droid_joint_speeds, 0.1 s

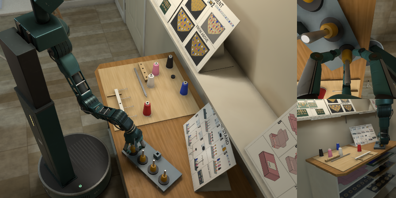R joints 86 29 91 17 -83 155, 144 -501 59, -1 -1 -100, -53 85 0, 37, tips 0 -26 152, 23 13 153, -23 14 152. Torso joints 640. Base. Camera -442 -1184 1440, 48 48 -74, 74 -68 4

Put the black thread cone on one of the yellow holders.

[0.00, 0.02, 0.03, 0.00, -0.05, 0.01, 0.73, 0.000, 0.000, 0.000, 0.000, 0.000, 0.000, 0.000, 0.000, 0.000, 0.000, 0.000, 0.000, 0.00]
